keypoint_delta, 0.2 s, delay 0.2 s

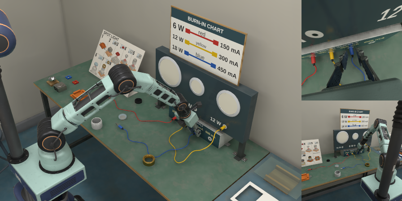R 216 1181 1378, 35 88 32, 68 0 -73, 33. Base. Camera 1229, 0 58 81, 100 1 0

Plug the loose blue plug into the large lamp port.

R488473489496500506506500496
